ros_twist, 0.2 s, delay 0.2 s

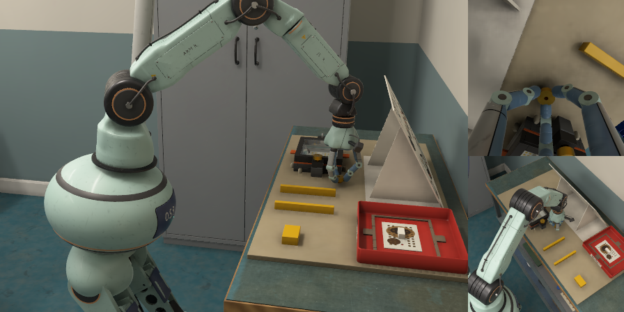R 503 216 36, 0 0 -100, -100 1 0, 21, tips 0 -18 146, 16 10 146, -17 9 146. Base. Camera 509 -1284 617, -19 92 -33, 98 20 1

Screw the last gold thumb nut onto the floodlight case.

twist: {linear: {x: -0.017, y: 0.064, z: 0.199}, angular: {x: 0.13, y: -0.36, z: 0.22}}
gripper: {position: 0.006}
thumb: {thumb_x: 0.000, thumb_y: 0.000, thumb_z: 0.000}
index: {index_x: 0.000, index_y: 0.000, index_z: 0.000}
middle: {middle_x: 0.000, middle_y: 0.000, middle_z: 0.000}
cmd_vel: {linear: {x: 0.000, y: 0.000}, angular: {z: 0.00}}
